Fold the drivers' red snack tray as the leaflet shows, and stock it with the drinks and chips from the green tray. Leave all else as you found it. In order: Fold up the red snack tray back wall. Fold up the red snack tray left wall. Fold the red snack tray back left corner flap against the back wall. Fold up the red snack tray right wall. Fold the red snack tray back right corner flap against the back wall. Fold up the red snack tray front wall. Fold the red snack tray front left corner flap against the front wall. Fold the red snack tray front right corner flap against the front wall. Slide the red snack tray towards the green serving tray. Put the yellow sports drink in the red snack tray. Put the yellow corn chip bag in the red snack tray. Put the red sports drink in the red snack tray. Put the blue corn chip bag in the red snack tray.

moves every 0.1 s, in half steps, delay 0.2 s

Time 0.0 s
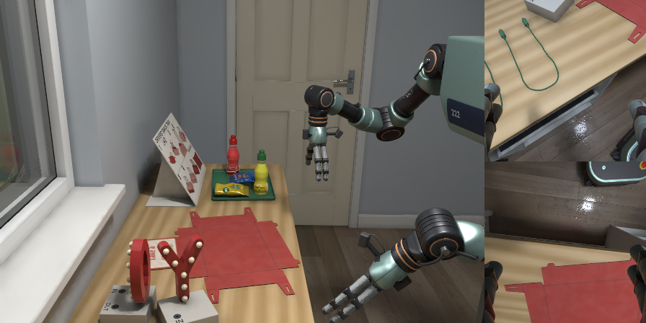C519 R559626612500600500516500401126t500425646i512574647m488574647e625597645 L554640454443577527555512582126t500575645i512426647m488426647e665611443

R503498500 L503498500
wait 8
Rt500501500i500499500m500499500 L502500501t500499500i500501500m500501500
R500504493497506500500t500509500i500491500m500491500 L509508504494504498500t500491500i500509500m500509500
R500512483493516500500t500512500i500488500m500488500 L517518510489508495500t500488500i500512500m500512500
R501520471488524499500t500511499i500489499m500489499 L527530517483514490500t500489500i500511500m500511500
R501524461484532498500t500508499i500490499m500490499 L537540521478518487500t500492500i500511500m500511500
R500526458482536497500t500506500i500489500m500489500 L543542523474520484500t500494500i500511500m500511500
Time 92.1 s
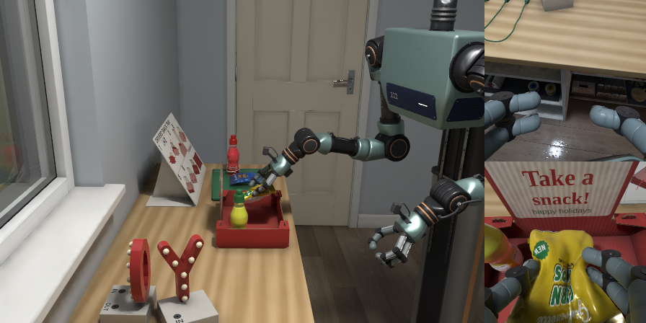C519 R510647614430571494492500600044t500465646i512525646m488527647e627615637 L584649513425565491491504600044t500531629i512470630m488470631e703593536

hold
hold
R502498501
hold
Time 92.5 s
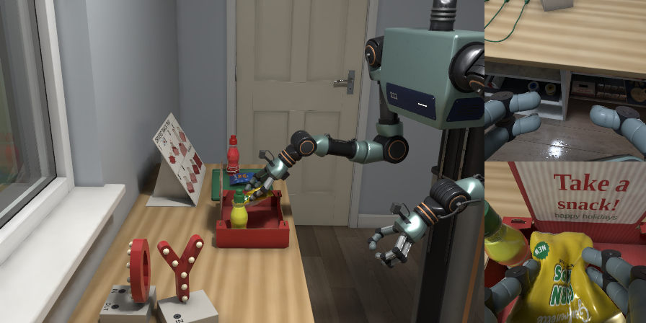C519 R508647611430571492488500599044t500465646i512525646m488527647e626615635 L584649513425565491491504600044t500531629i512470630m488470631e703593536

hold
R500512503
R499528504
R499546504
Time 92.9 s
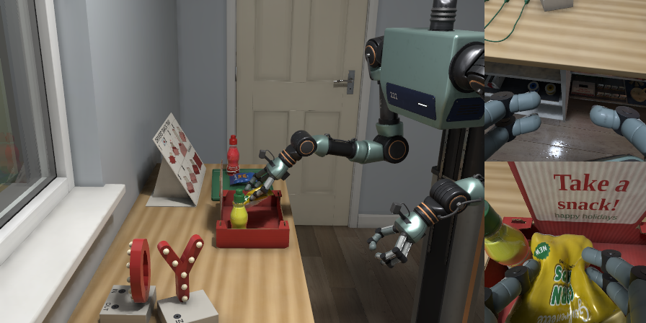C519 R508647610430571492488500599044t500465646i512525646m488527647e626615635 L584649513425565491491504600044t500531629i512470630m488470631e703593536

R500558503
R502566501
R502566501
R500558500
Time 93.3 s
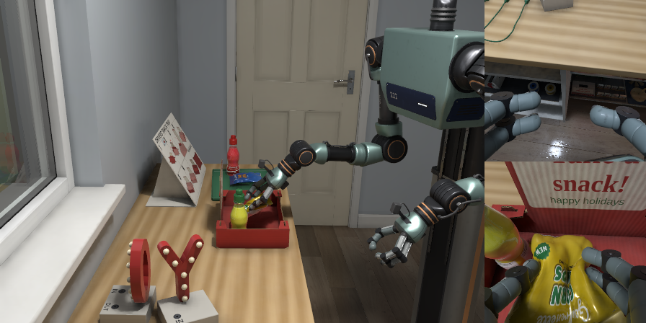C519 R508660611430571492488500599044t500465646i512525646m488527647e625615637 L584649514425565491491504600044t500531629i512470630m488470631e703593536

R500548500
R500534500
R502522501
R502514501
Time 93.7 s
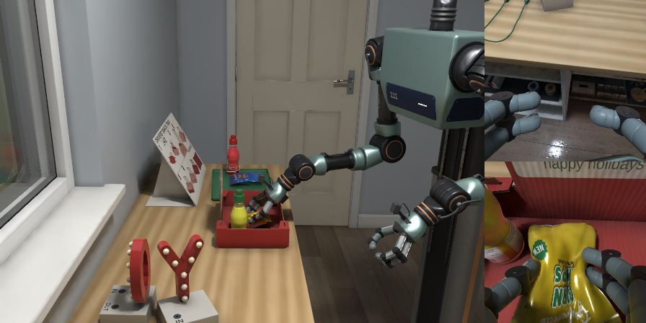C519 R508669611430571492488500599044t500465646i512525646m488527647e624615638 L584649514425565491491504600044t500531629i512470630m488470631e703593536

R502510501t500501500i500501500m500499500
Rt500496500i500507501m500505501
Rt500487500i500520501m500518501
Rt500482500i500526500m500525500
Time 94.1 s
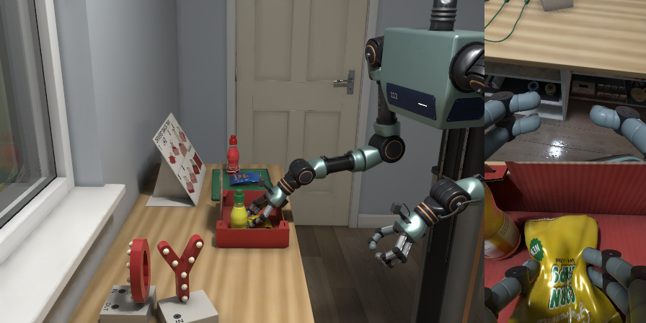C519 R508672611430571492488500599045t500465646i512525646m488527647e624615638 L584649514425565491491504600044t500531629i512470630m488470631e703593536

R500500500t500484500i500524499m500522499
Ri500513499m500513499
Rt500497499m500505499
hold
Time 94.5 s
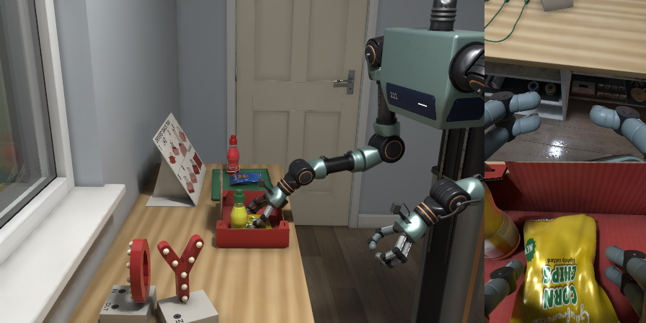C519 R508672611430571492488500599091t500445646i512553647m488553647e623615638 L584649514425565491491504600044t500531629i512470630m488470631e703593536

R502496501
R506484502
R510466503
R516444502m500499500
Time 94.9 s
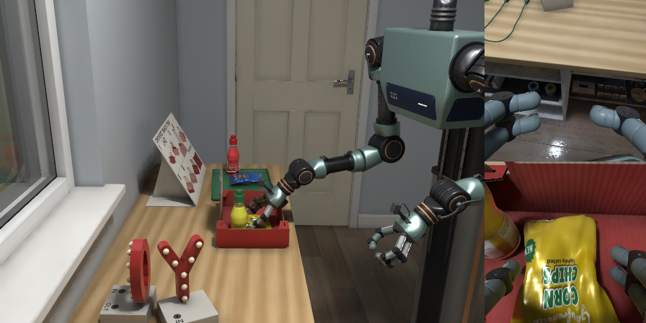C519 R508671611430571492488500599092t500445645i512554647m488555647e624615638 L584649514425565491491504600044t500531629i512470630m488470631e703593536

R517430507t500508500i500496500m500496500
R506430533500502500500t500507500m500495500
R488442562500506503500t500504500i500495500m500495500
R472456588500508503500i500495500m500495500
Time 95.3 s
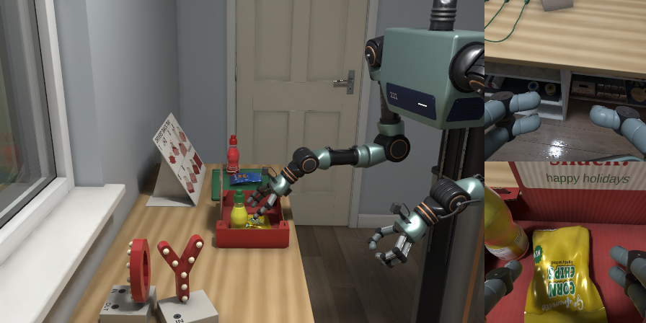C519 R511659614430571492488500599084t500450645i512551647m488552647e628615640 L584649513425565491491503600044t500531629i512470630m488470631e703593536

R465472601499508504500m500496500
R461480607499510504500t500501500i500497500
R462484608499510504500t500499500
R462486608500510503500t500504500i500496500m500495500
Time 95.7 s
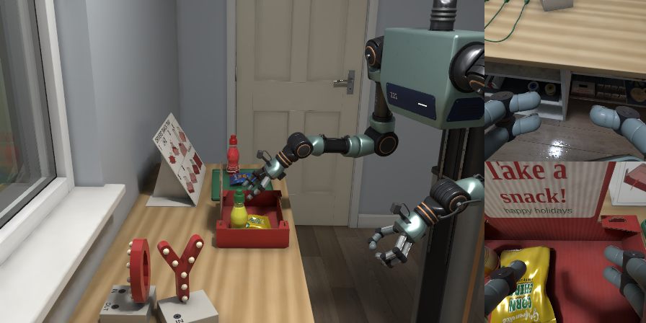C519 R504652633427569496494500600079t500451645i512547647m488547647e621613662 L584649514425565491491504600044t500531629i512470630m488470631e703593536

R465490608500510503500t500501500i500499500m500498500
R465492608502510504500t500506500i500496500m500496500
R466494611502510504500t500500501i500501500m500502500
R467494609499508504500t500499500
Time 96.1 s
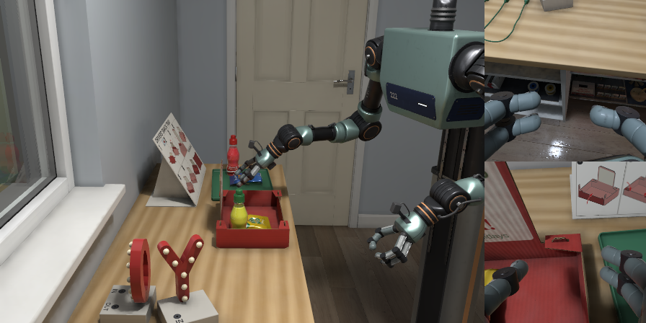C519 R497650656426567501501500600074t500453645i512544647m488544647e613604685 L584649514425565491491504600044t500531629i512470630m488470631e703593536

R469494610499508504500t500498500
R472494608500508503500
R473492611502508504500
R473490611502508504500
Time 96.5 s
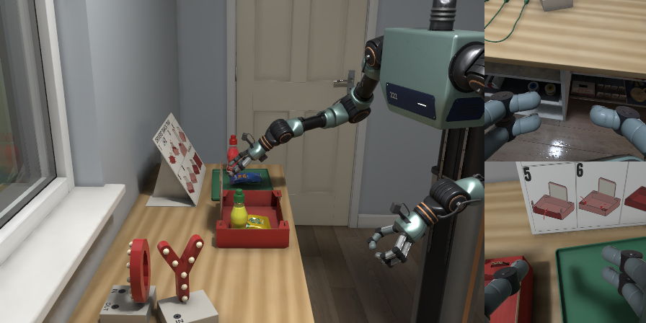C519 R490649678424565505507500600076t500453646i512545647m488546647e607591700 L584649514425565491491504600044t500531629i512470630m488470631e703593536

R476492606500508503500
R482492588500506503500
R488492562500504503500
R494494533
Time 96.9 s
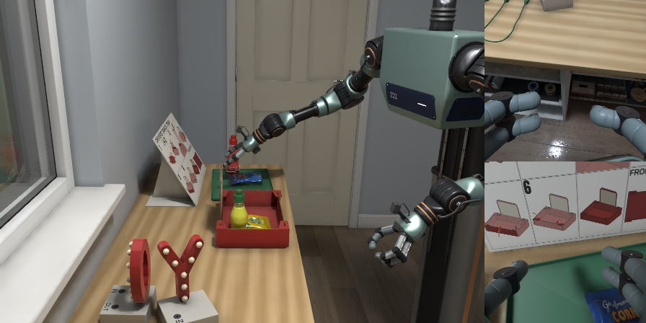C519 R485648700423564509511500599076t500453646i512545647m488546647e602581707 L584649514425565491491504600044t500531629i512470630m488470631e703593536

R499496509
hold
hold
B500501499
B503506489
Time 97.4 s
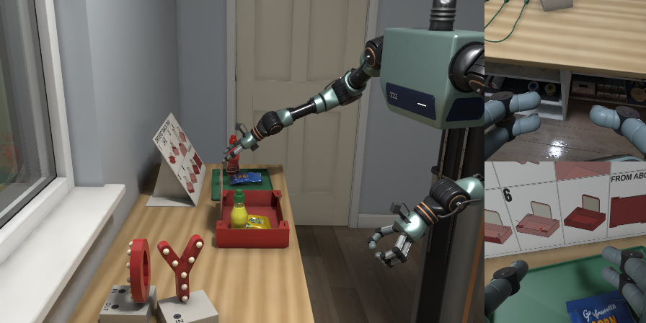C519 R484647704423563510512500599076t500453646i512545647m488546647e601580708 L584649514425565491491504600044t500531629i512470630m488470631e703593536

B508517472
R502496497 B513527454
B516534443
B516534441
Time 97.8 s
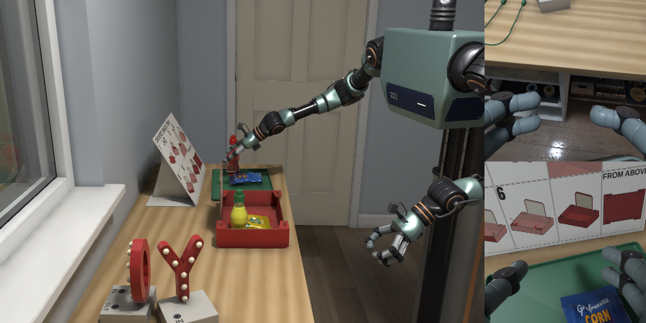C519 R489648709424563513518501598076t500453646i512545647m488546647e609580705 L579649514424565494496504600044t500531629i512470630m488470631e698593526

R500498497500502500500 B514530449
B509519467
hold
hold
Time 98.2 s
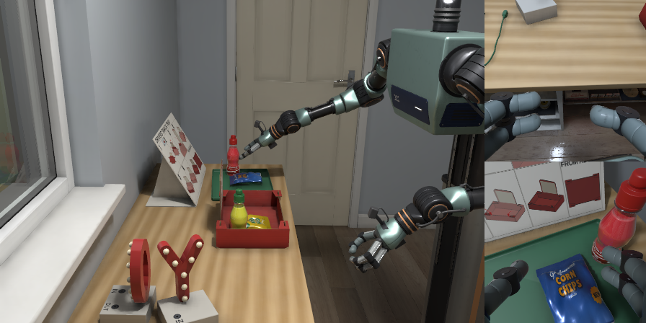C519 R506646715427563526533500595076t500453646i512545647m488546647e623580696 L566649509425565506511503599044t500531629i512470630m488470631e686593507

hold
hold
hold
hold
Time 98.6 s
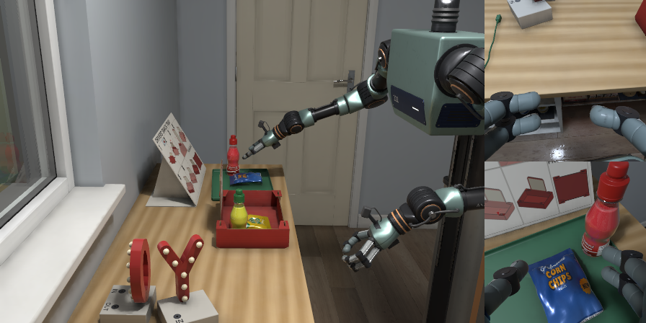C519 R508648718427563526534500594076t500453646i512545647m488546647e624580696 L565649511425565507513504599044t500531629i512470630m488470631e686593507

hold
hold
hold
hold
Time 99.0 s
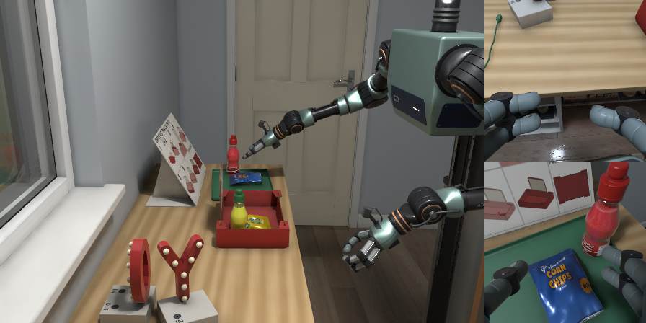C519 R508647717427563526534500594076t500453646i512545647m488546647e623580696 L565649510425565507512504599044t500531629i512470630m488470631e686593506

R497496515
R492494536
R485490563
R481492579
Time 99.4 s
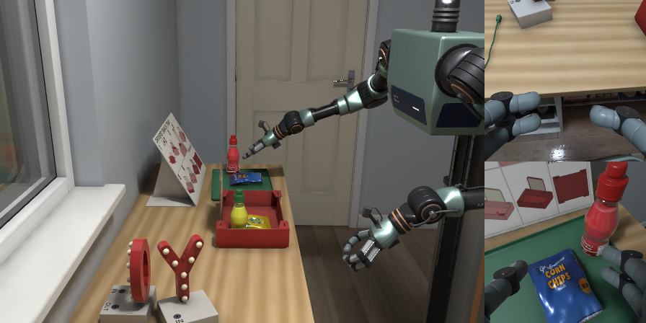C519 R507647720427563526534500594076t500453646i512545647m488546647e622580696 L565649510425565507512504599044t500531629i512470630m488470631e686593506

R474502575
R467514553
R462522532502498501500
R463528518
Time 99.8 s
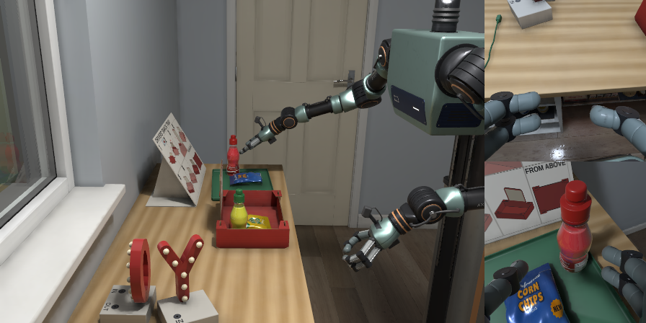C519 R503647734427563526534500594076t500453646i512545647m488546647e614583693 L565649510425565507512504599044t500531629i512470630m488470631e686593506

R465530512
R466528510
R473522508
R480514503
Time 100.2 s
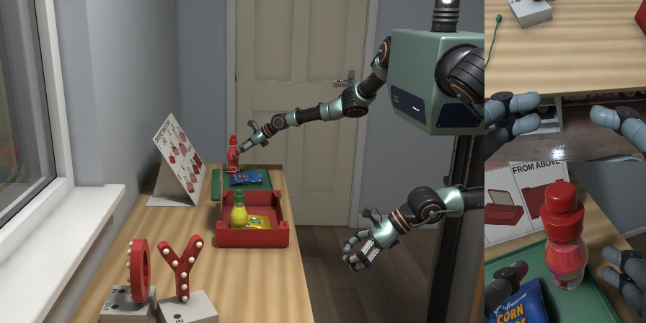C519 R495653739426563526533500594076t500453646i512545647m488546647e600588686 L565649510425565507512504599044t500531629i512470630m488470631e686593506

R490506503
hold
hold
Rt500504500i500496500m500496500
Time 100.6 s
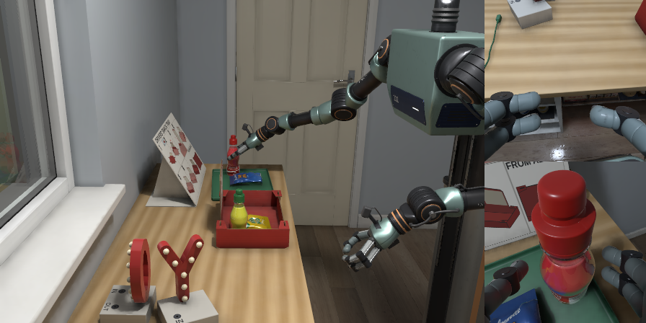C519 R491656740426563526533500594076t500453646i512545647m488546647e594588683 L564649510425566507512504599044t500531629i512470630m488470631e686593506

Rt500505500i500495500m500495500
Rt500505500i500495500m500495500
Rt500505500i500495500m500495500
Rt500505500i500495500m500495500
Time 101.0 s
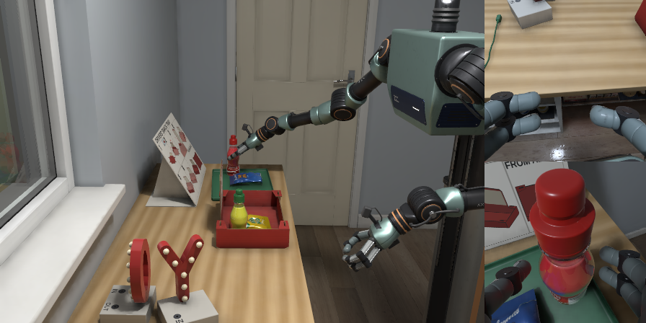C519 R491657740427563526533500594068t500457646i512541647m488542647e594588683 L564649510425565507512504599044t500531629i512470630m488470631e686593506

Rt500505500i500495500m500495500
Rt500505500i500495500m500495500
Rt500505500i500495500m500495500
Rt500505500i500495500m500495500
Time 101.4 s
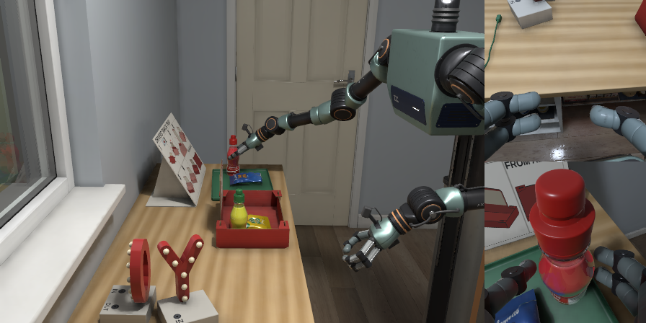C519 R491657740427563526533500594058t500462646i512537647m488537647e594588683 L564649510425565507512504599044t500531629i512470630m488470631e686593506

Rt500505500i500495500m500495500
Rt500501500i500499500m500499500
Rt500511497i500492498m500492498
Rt500522494i500483496m500484496
Rt500529490i500477494m500478494
R502494497i500478494
R502482497t500528490i500477494m500477494
